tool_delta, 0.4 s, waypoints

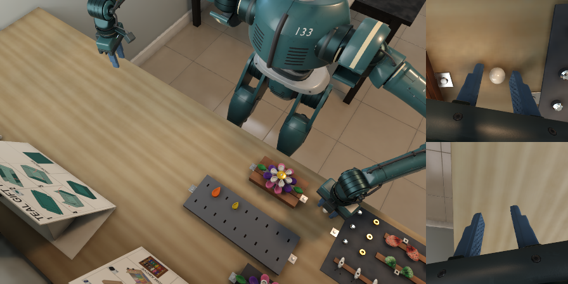R -329 804 794, -1 100 0, -24 -1 -97, 37. L 367 946 298, 0 100 0, 62 0 -79, 37. Base. Camera 962, 1 87 50, 100 -1 0

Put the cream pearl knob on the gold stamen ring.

R500499499500501500500 L500500501500500500478 B500500500
